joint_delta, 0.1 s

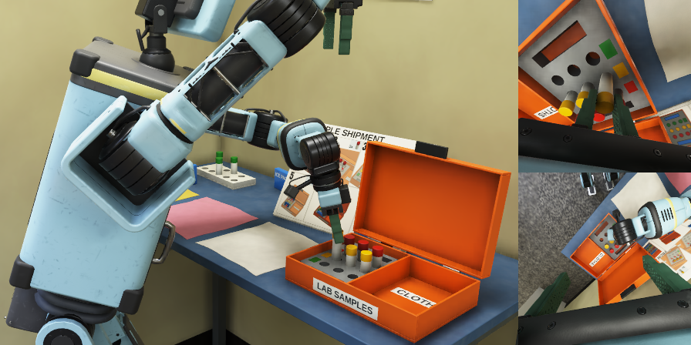R joints 152 9 -89 62 -53 115 -118, 430 -45 534, 0 0 -100, 0 100 0, 110. L joints 93 18 -82 102 62 -91 70, 476 16 99, 25 -5 -97, 20 98 0, 24. Torso joints 466. Base. Camera 93 -1263 636, 15 95 -28, 99 -15 2

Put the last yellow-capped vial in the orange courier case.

L496500498498496503499490 B500500500
